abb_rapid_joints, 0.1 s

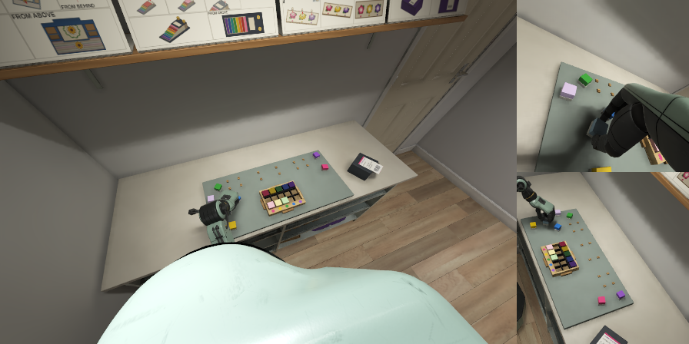R joints 2 -8 126 -21 -87 32, 489 -75 60, 0 -1 -100, 78 -63 1, 16, tips 20 30 148, 21 78 149, 8 53 88, -13 48 78. Torso joints 654. Base. Camera 96 -35 826, 54 -28 -79, -46 -89 0
MoveAbsJ [2.1,-7.8,126.2,-21.5,-87.4,31.7], vmax, fine, tool0;
g_MoveTo 15.7;
Set_thumb [19.5,30.4,148.2];
Set_index [20.6,77.6,149.4];
Set_middle [7.9,52.8,88.3];
Set_ring [-13.3,48.3,78.4];
Set_torso [653.7];
Set_base [0.0,0.0,0.0];

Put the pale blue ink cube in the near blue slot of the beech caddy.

MoveAbsJ [3.0,-6.1,129.0,-20.8,-91.7,29.2], vmax, fine, tool0;
g_MoveTo 0.1;
Set_thumb [20.4,42.6,145.4];
Set_index [21.7,66.2,146.6];
Set_middle [7.9,52.8,84.3];
Set_ring [-13.3,48.3,74.3];
Set_base [-0.1,0.0,0.0];
